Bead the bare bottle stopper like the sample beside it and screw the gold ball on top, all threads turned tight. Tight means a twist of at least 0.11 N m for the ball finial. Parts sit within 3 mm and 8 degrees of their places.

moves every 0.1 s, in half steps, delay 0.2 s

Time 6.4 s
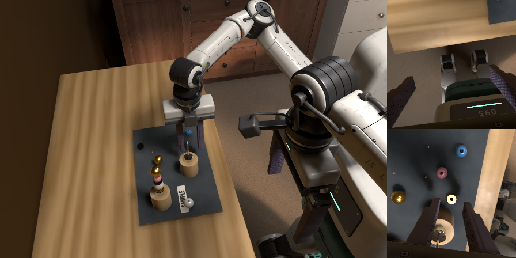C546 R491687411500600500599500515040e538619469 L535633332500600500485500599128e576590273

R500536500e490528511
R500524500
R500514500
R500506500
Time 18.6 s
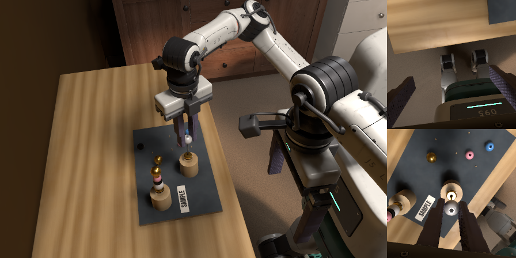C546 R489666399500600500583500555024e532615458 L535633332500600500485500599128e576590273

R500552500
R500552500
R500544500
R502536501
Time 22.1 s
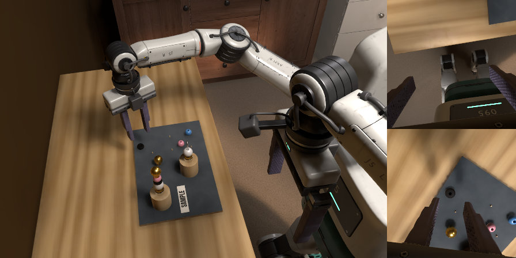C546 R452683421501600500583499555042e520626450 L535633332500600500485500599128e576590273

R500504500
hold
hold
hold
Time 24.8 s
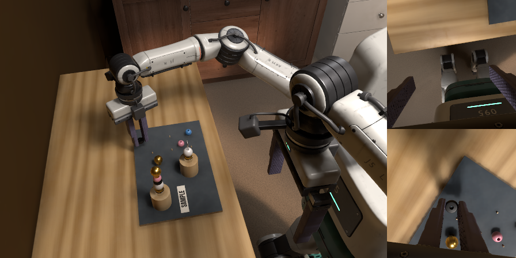C546 R453688420500600500583500555022e521629453 L535633332500600500485500599128e576590273

R568438458e527460504
R571446455e524468505
R573452456e524472505
R573456456
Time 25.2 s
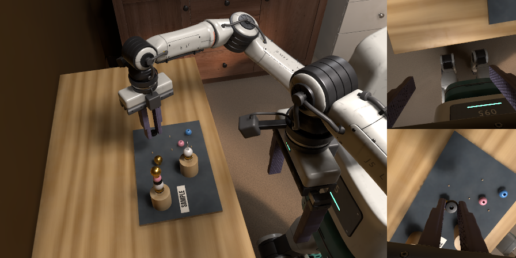C546 R467672412499600501583500555022e527620455 L535633332500600500485500599128e575590273

R568466458
R558480464
R541498476
R524510487
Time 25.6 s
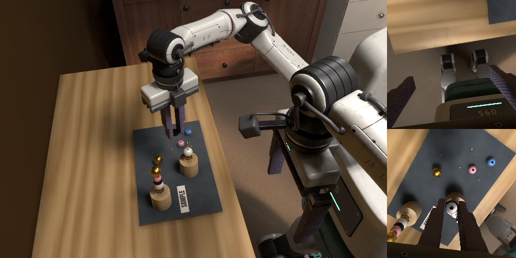C546 R483662402499600501583500555022e532614456 L536633332500600500485500599128e575590273

R510510494
hold
R500500500
hold
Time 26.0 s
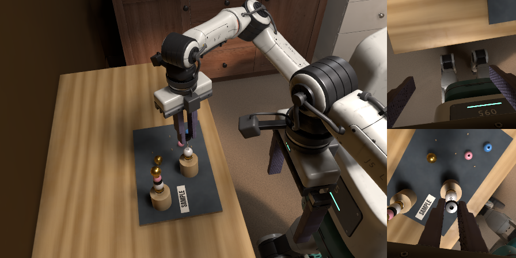C546 R489663399500600501583499555022e533613457 L535633332500600500485500599128e575590273

hold
R498504499
R498508499
R500512500
R500516500
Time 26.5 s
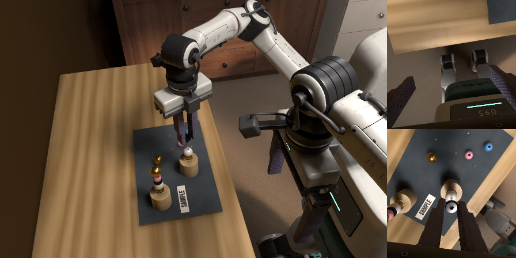C546 R489663398500600501583499555022e533613457 L535633332500600500485500599128e576590273

R500522500
R500528500
R500532500e500506509
R500530500e503504508
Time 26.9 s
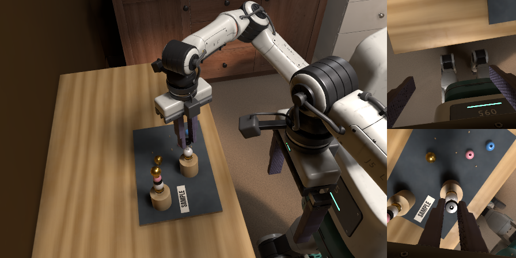C546 R489668398500600501583499555022e532615457 L535633332500600500485500599128e576590273

R500524500499502502500
R500520500
R500514500
R500516500
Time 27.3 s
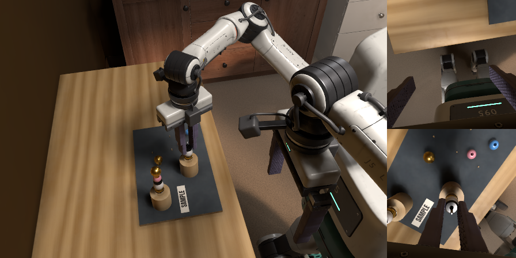C546 R489673398499600500584500555022e532616459 L535633332500600500485500599128e576590273

hold
hold
R500508500499498497517
R500502500
R500500500
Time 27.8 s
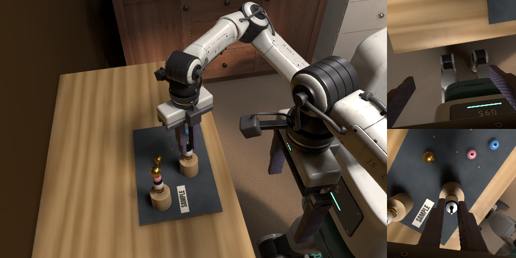C546 R489673398499600500584501555022e532617459 L536633332500600500485500599128e576590273

hold
hold
hold
hold
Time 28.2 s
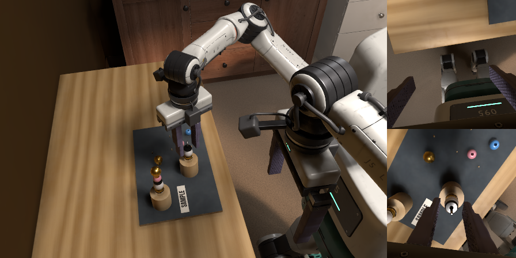C546 R489673398500600500583500555039e532617459 L535633332500600500485500599128e576590273

hold
R499476502500496500500
R499456506500488500500
R496452521500478500500
R489460539502472501500
R485484553502468501500
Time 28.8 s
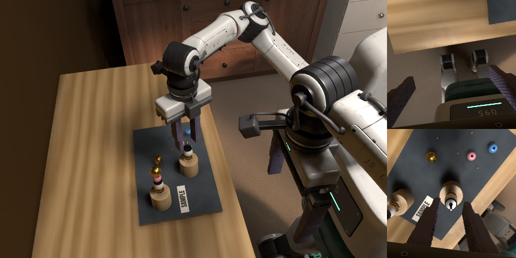C546 R489667400500600500579500561039e532616459 L536633332500600500485500599128e576590273

R484512559500468500500e509520531
R482534558500468500500e510526534
R486544551500468500500
R488552543502468501500
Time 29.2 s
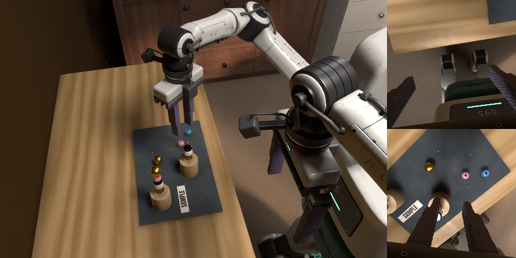C546 R486666411500600500563500578039e534618464 L535633332500600500485500599128e576590273

R491558536502468501500
R494558526500470500500
R496556518500472500500
R497546510502480501500
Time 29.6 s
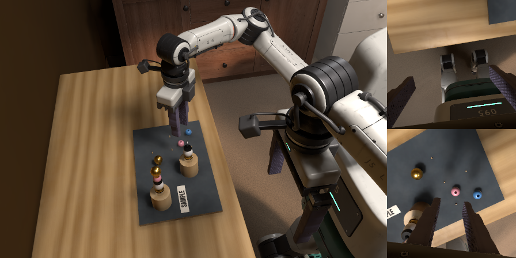C546 R483678420500600500541500591039e536626471 L535633332500600500485500599128e576590273

R498532504502490501500
R499516502500496500500
hold
hold
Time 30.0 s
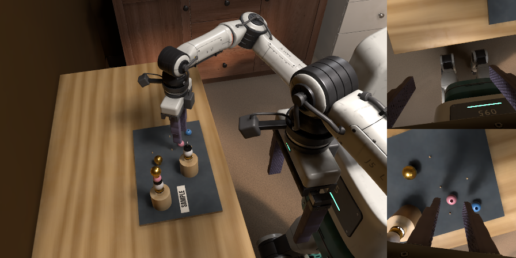C546 R483687422499600500529500596039e536631474 L535633332500600500485500599128e576590273

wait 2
R501518498501500498500
R501536498e499506502
R500542500e500508504
R500534500500498500500e500510504
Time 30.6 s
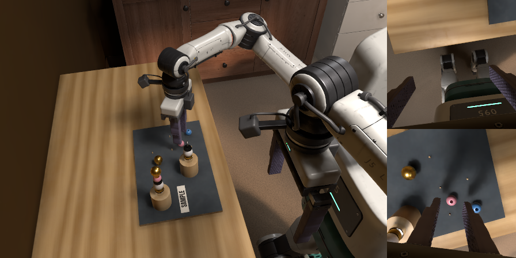C546 R483688422500600500529500596039e536632474 L536633332500600500485500599128e576590273

R500524500e500510504
R500514500e501504503
R500506500
hold
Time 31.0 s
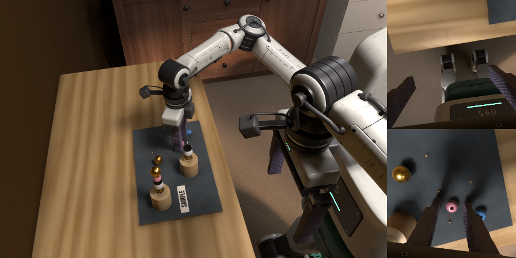C546 R483696422500600501528499596039e535634475 L535633332500600500485500599128e576590273

hold
R500500500500500500470
hold
hold
hold
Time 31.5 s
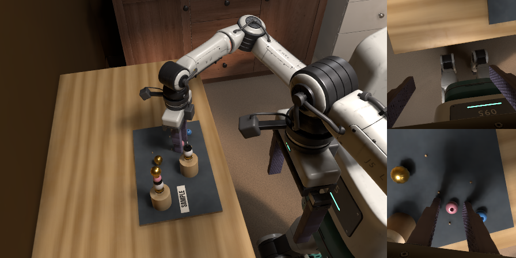C546 R483697422500600501528499596039e535634475 L535633332500600500485500599128e576590273

hold
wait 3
R500476500
R501448498
R503426490
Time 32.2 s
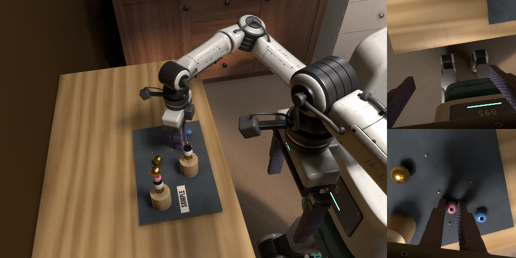C546 R483697422500600501528499596019e535634475 L535633332500600500485500599128e576590273

R504414482
R508408470500500500500e495456471
R512412457e494452463
R514422444e490456457
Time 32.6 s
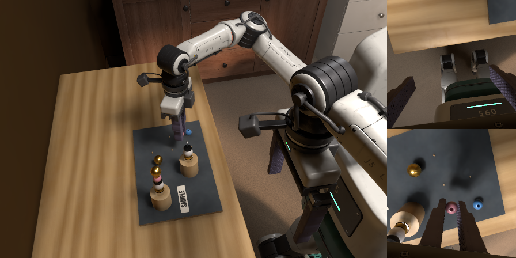C546 R483682420500600501528499596019e535629472 L535633332500600500485500599128e576590273

R516434436498502499500e487460454
R519454436
R517474439
R511496459
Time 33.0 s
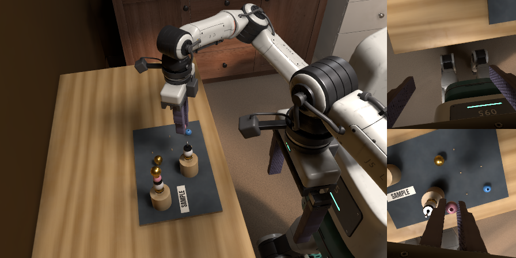C546 R486664408500600500529500596019e533619463 L535633332500600500485500599128e576590273

R506514479
R503514490
hold
R500500500
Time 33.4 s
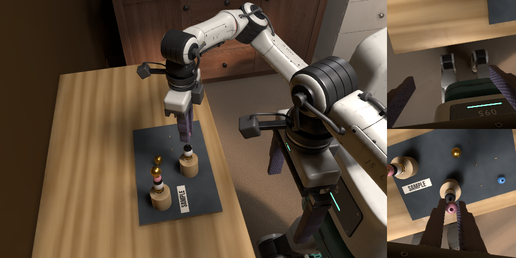C546 R489662399500600500529500596019e531616457 L535633332500600500485500599128e576590273

hold
hold
hold
R500504500502498501500
R500508500
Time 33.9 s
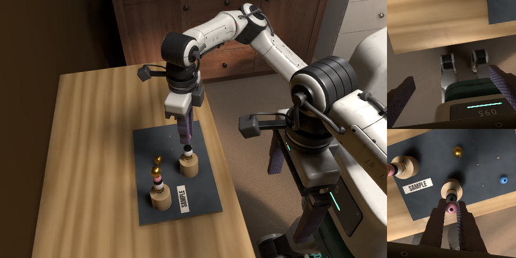C546 R489663399500600500529500596019e531616457 L535633332500600500485500599128e576590273

R500512500
R500514500
R500518500
R500522500
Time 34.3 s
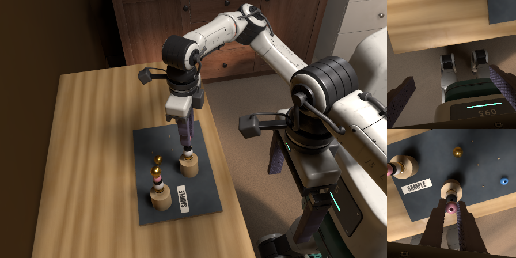C546 R489665399500600500528500596019e531617458 L535633332500600500485500599128e576590273

R499522502
R499520502
R500518500
R501518498e503500504
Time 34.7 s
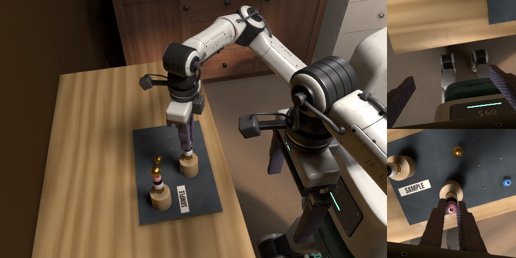C546 R489669399500600500528500596019e530619459 L535633332500600500485500599128e576590273

R500514500
R500518500
hold
hold
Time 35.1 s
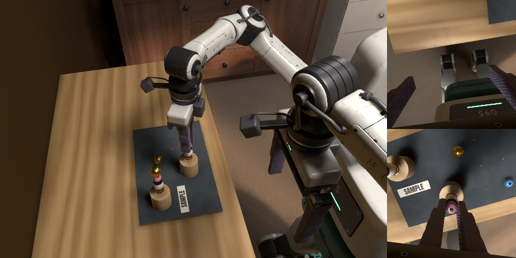C546 R489671399499600500528500596019e530619460 L536633332500600500485500599128e576590273

R500510500501500498518
R500502500
R500500500
hold
hold
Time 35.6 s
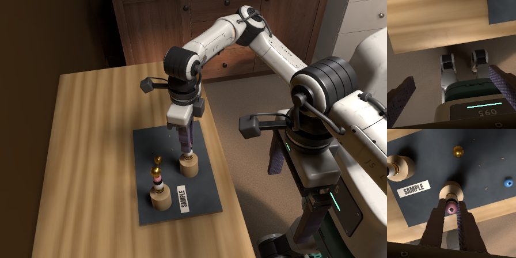C546 R489671399500600501528499596019e530619459 L535633332500600500485500599128e576590273

hold
hold
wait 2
R492482503500498500500
R479468507500496500500
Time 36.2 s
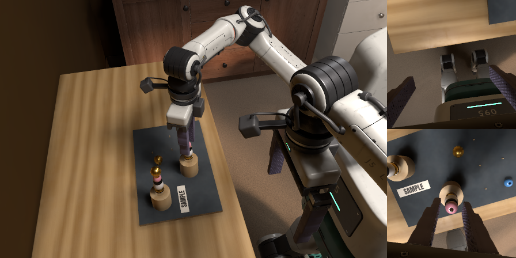C546 R489671399500600501528499596037e530619459 L535633332500600500485500599128e576590273

R453480514500492500500
R429506523500488500507
R421534524500486500500
R427552522499486502500e476524486
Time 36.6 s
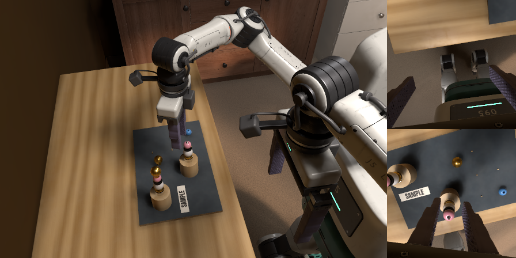C546 R481667401500600500523500597037e529618457 L536633332500600500485500599128e576590273

R445562515499488502500e482526496
R469562509499490502500e487524503
R484552505501494503500
R494536504502496501500
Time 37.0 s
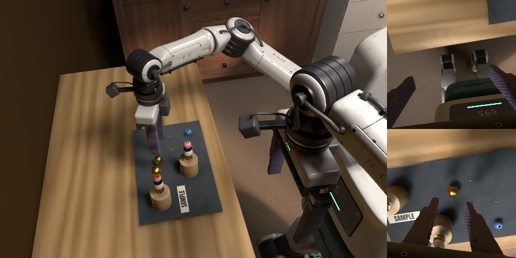C546 R468678405501600500514500599044e523624454 L535633332500600500485500599128e576590273

R500518500
hold
R500500500
hold
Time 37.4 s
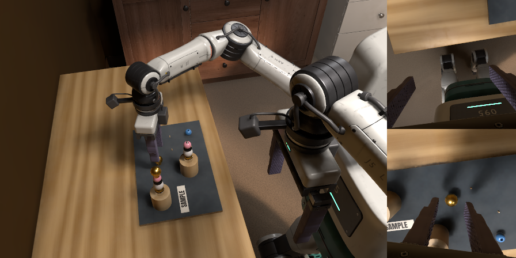C546 R466685406500600500511500599044e522627454 L535633332500600500485500599128e576590273

hold
R500518500
R500536500
R500542500
R498536499
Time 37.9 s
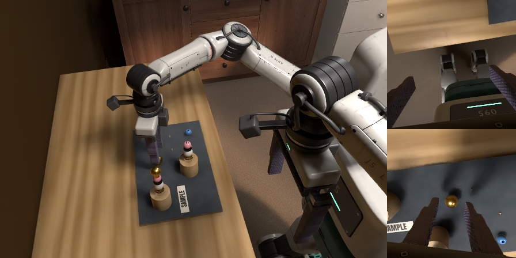C546 R466688406500600500511500599044e522628455 L536633332500600500485500599128e576590273

R500524500499500502500
R500514500
hold
R500502500
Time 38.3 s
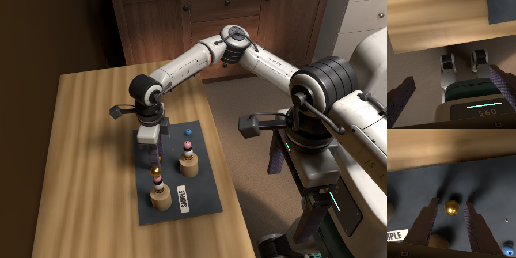C546 R466694406499600500511500599044e522631456 L535633332500600500485500599128e576590273

R500500500500500500468
hold
hold
hold
hold
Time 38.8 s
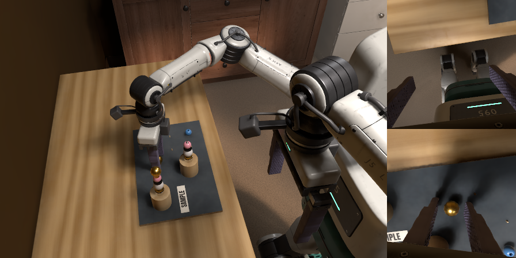C546 R466695406499600500511500599037e522631457 L535633332500600500485500599128e576590273

hold
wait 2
R500476500 L484504523503506508500e481506502
R503450499 L468512547505514518500e462514505
R508428497 L462522559506520523500e461516507
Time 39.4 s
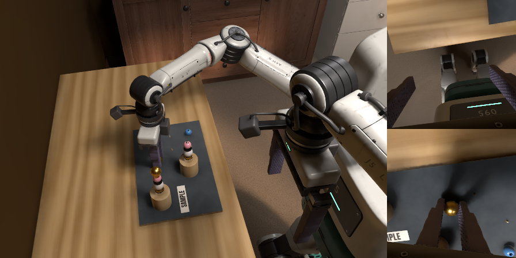C546 R466694406499600500511500599024e522631457 L535633332499600500486500599128e576590273

R516412495501500498500 L459528565507522526500
R529408490 L460534567508522529500
R542412487 L460540567508522529460
R555422485e523460498 L461542565509522527460
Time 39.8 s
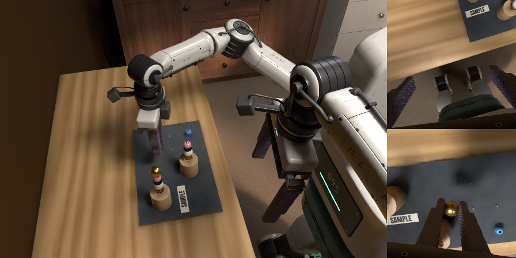C546 R469677405500600500511500599024e523625455 L526638346482598506501494600128e568593275

R561434481e524462501 L460542563509522527460
R563452482e521474506 L461544561508522529500
R557472484e518486509 L462546564508522529460
R541496489e511496510 L461546561508522529460
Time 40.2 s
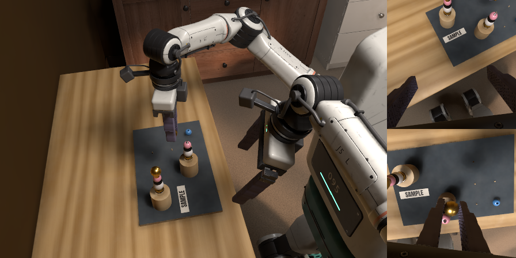C546 R481661401499600500511500599024e528617454 L517648360463592517520490597109e564594277

R521514493 L462546559508522529466
R509512495499500497500 L462548559509522527500e486504520
L460548558509522527500
R500500500 L459546556508522529500
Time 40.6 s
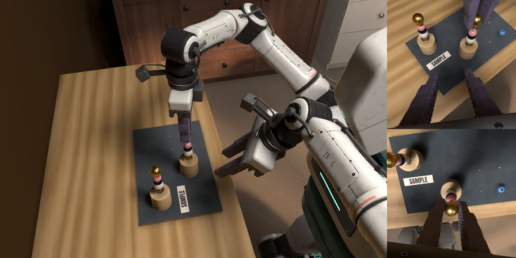C546 R489660399500600500511500599024e531616457 L509658374449581529539491592046e560595281

L459546556508522529500
L461544552509520527500
L462540546508518524500
L468530533505514518500
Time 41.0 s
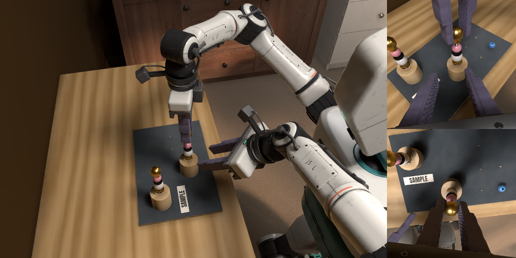C546 R489661399501600500511500599024e531616456 L500668387439566543555496583046e556597288

L476522522504508511500
L486510511
L495502502
Le504496502
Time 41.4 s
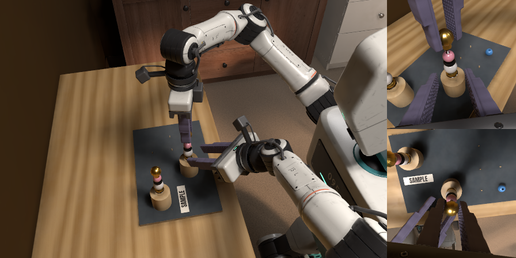C546 R489661399501600500511500599024e531616457 L494675394437558551563500578046e549602293

hold
hold
hold
R500504500 L489510508
R498506499 L479518516
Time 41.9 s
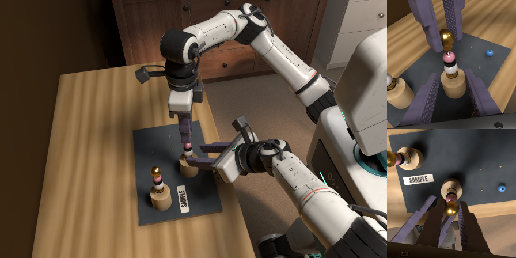C546 R489661399501600500511500599024e531616457 L494675394437558551563500578046e549602293

R497510501 L474522521
R500510500499500502500 L474522521501500503500
R500510500 L478518518
R500510500 L485514513
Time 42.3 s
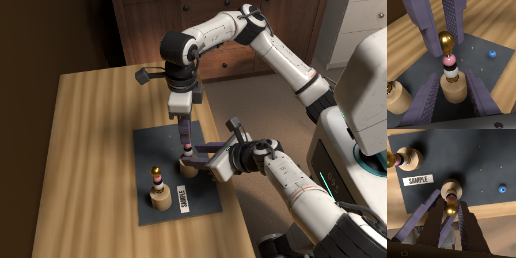C546 R489662399501600500511500599024e530616457 L490678397437558551563500578046e545605297

R500508500 L489510508
L493506505
R500506500 L496502503
hold
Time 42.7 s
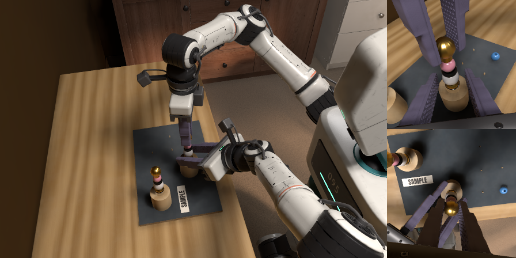C546 R489664399500600500511500599024e530617458 L486681400436557551563500578046e542609300

hold
L500500500500500500465
hold
hold
hold
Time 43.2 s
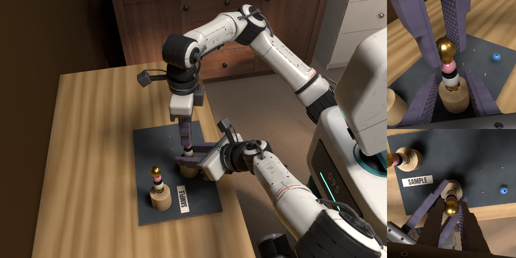C546 R489664399499600500511500599024e530617458 L486682401436557552563500578046e542609300

hold
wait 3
R500506500501544498500
R500506500501590498500e511482496
R500506500501606498500
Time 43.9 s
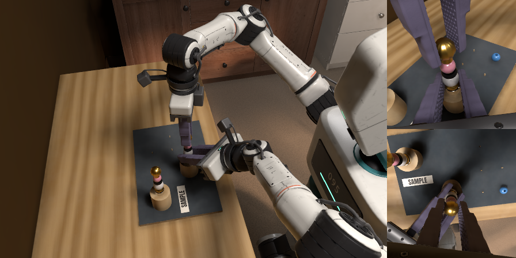C546 R489664399499600500511500599024e530617458 L486682401436557552563500578024e542609300

R500506500500608500500
R500506500500608500500e513480495
R500506500501608498500
R500506500501608498500
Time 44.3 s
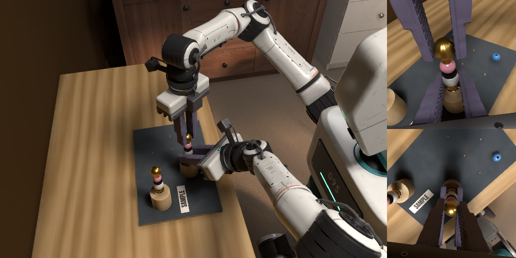C546 R489664399500600500576500565024e533614457 L486682401436557552563500578024e542609300

R500506500500608500500e515478492
R500506500500608500500
R498506499500608500500
R498506499500608500500e517478488
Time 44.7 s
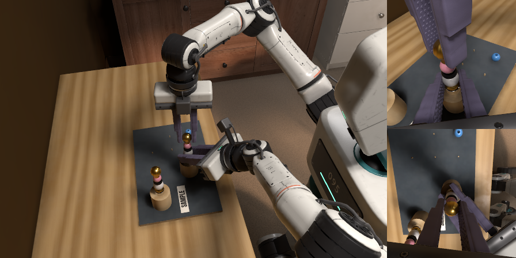C546 R489664399500600500599500489024e536609456 L486682401436557552563500578024e542609300

R498506499498608499500e511486492
R498506499500608500500e504496497
R498506499500608500500e497502501
R498506499500608500500e496504503
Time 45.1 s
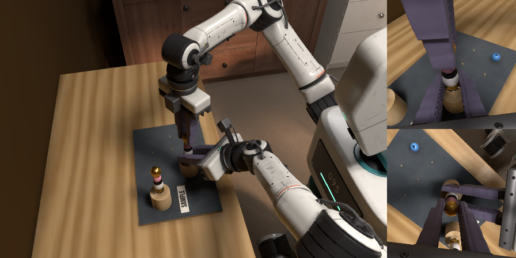C546 R489664399500600500560500420024e539605454 L486682401436557552563500578024e542609300

R498506499498608499500
R497506501498608499500e498504504
R498506499500608500500e496506503
R497506501500608500500e499502502
